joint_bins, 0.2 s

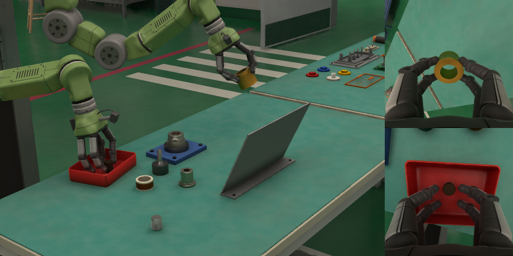R joints -30 -43 77 65 31 -105 136, 412 -18 24, 22 7 -97, 30 -95 0, 37, tips 19 -26 146, 18 26 146, -18 25 147, -18 -25 146. L joints 29 -4 53 78 140 119 159, 546 452 176, 44 23 -87, -56 -69 -47, 36, tips 19 26 145, 18 -26 146, -18 -26 146, -18 26 146. Torso joints 727. Base. Camera 1563 -1090 700, -58 74 -35, 79 61 -3

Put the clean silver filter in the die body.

128 128 129 128 129 127 128 71 128 128 128 128 128 128 128 128 128 128 128 128 128 128 128 128 128 128 128 42 128 128 128 128 128 128 128 128 128 128 128 128 128 128 128 128
